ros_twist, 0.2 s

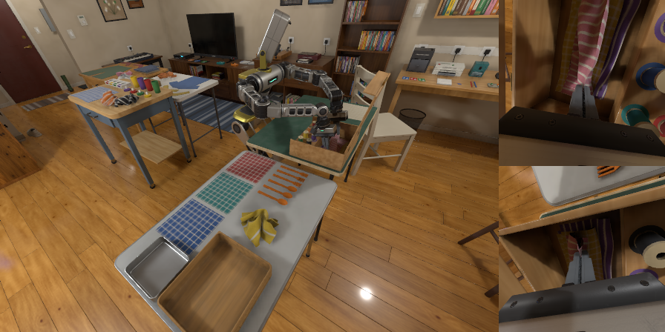R 609 -224 71, 29 2 -96, -95 -6 -29, 2. L 600 -53 72, 29 -15 -94, -96 -5 -29, 2. Base. Camera 899 -1179 728, -52 57 -63, 78 63 -7

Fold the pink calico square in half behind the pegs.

right_twist: {linear: {x: -0.020, y: -0.001, z: -0.010}, angular: {x: 0.03, y: 0.15, z: 0.00}}
right_gripper: {position: 0.002}
left_twist: {linear: {x: -0.027, y: -0.004, z: -0.018}, angular: {x: 0.03, y: 0.16, z: 0.03}}
left_gripper: {position: 0.000}
cmd_vel: {linear: {x: 0.000, y: 0.000}, angular: {z: 0.00}}
